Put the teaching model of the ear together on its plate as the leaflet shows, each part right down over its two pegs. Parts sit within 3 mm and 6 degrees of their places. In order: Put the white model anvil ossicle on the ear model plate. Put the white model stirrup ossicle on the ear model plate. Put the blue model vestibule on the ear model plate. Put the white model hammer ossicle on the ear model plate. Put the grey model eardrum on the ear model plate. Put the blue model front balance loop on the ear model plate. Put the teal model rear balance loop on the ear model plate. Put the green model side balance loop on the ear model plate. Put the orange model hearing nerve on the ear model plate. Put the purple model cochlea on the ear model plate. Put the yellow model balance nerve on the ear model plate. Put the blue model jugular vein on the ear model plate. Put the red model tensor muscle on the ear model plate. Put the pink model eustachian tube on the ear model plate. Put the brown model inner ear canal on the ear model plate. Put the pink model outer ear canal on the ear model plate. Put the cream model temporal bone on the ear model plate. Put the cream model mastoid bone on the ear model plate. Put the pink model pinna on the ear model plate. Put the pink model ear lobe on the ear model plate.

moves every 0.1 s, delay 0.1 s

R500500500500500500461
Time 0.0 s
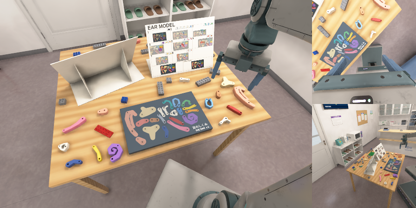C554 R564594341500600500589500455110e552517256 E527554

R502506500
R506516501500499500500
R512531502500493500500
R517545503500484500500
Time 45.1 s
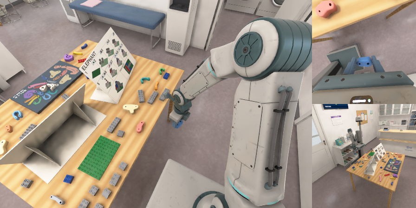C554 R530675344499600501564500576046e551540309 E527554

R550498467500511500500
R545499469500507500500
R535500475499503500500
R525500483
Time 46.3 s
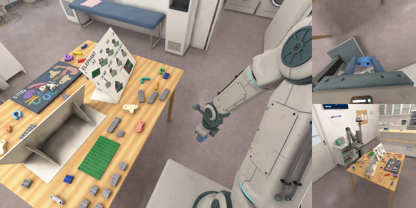C554 R556674328500600500575501567046e564533298 E527554

E422500
E391500
E369500
E360500
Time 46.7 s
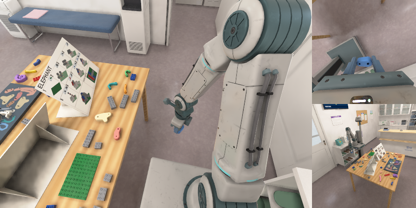C554 R521674340500600500548501588046e539533315 E508554

E364500
E382500
E412500
E448500
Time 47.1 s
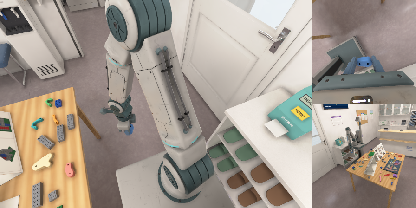C554 R460674334500600499494501600046e489533322 E475554

hold
hold
hold
R500500500
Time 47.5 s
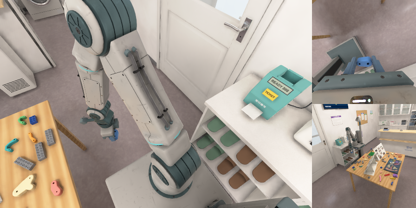C554 R448674328500600499481501598046e477533320 E468554

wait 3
B497500497
B492500493
B487500488
B482500483
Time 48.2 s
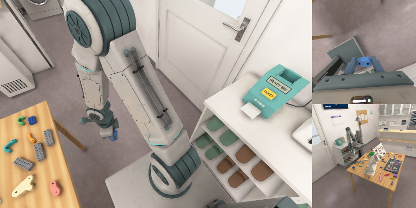C554 R448674327500600499481501598046e477533320 E468554

R500500500 B478500479
B473501474
B468501470
R501500500 B463501467
